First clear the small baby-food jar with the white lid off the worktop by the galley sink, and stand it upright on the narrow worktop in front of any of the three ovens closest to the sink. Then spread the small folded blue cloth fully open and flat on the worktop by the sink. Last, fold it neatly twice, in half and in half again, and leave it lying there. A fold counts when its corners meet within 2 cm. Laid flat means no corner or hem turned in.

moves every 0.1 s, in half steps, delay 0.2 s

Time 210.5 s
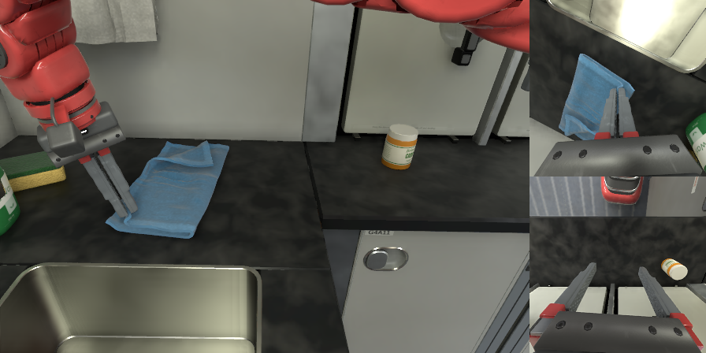C532 R614540380500600500400500509080e641478339 L455576347520597514415524453003e485494319

hold
L501498498500500500525
hold
hold
hold
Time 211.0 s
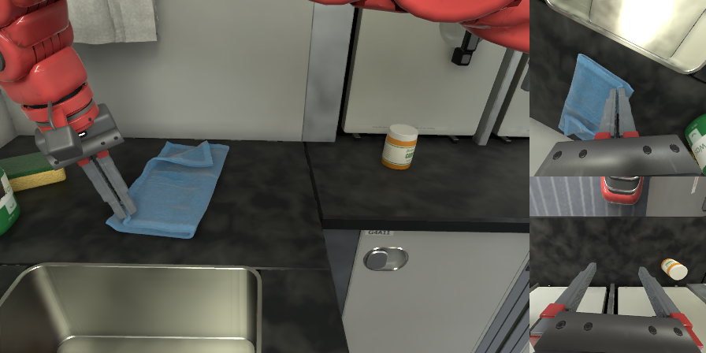C532 R613540380500600500400500509080e641478339 L455576347520597514415524453016e485494319

hold
hold
L496490495499500502500
L486478487497500505500
L482452486494504508500
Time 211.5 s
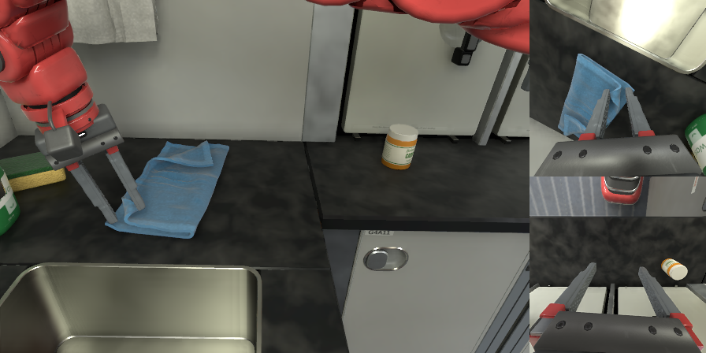C532 R613540380500600500400500509080e641478339 L455576347520597514415524453028e485494319

L485418492492508510500
L498402509493518512500
L521410530495530512500
L536434548497540511500
